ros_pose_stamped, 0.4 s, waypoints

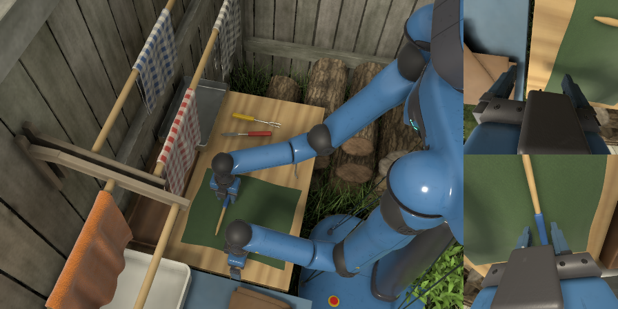R 561 45 36, 1 0 -100, 100 -1 1, 40. L 447 268 81, 0 0 -100, 0 -100 0, 94. Base. Camera 289 687 1423, 19 -50 -85, -96 -28 -5
right_pose: {position: {x: 0.5608, y: 0.0448, z: 0.0359}, orientation: {x: 0.711, y: 0.703, z: 0.002, w: 0.002}}
right_gripper: {position: 0.0404}
left_pose: {position: {x: 0.4467, y: 0.2683, z: 0.0815}, orientation: {x: 1.000, y: 0.000, z: 0.000, w: 0.000}}
left_gripper: {position: 0.0940}
base: {forward: 0.0000, left: 0.0000, turn_left: 0.000}

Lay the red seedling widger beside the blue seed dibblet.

right_pose: {position: {x: 0.5592, y: 0.0429, z: 0.0506}, orientation: {x: 0.712, y: 0.702, z: 0.002, w: 0.002}}
left_pose: {position: {x: 0.4466, y: 0.2683, z: 0.0815}, orientation: {x: 1.000, y: 0.000, z: 0.000, w: 0.000}}
base: {forward: 0.0000, left: 0.0001, turn_left: 0.000}
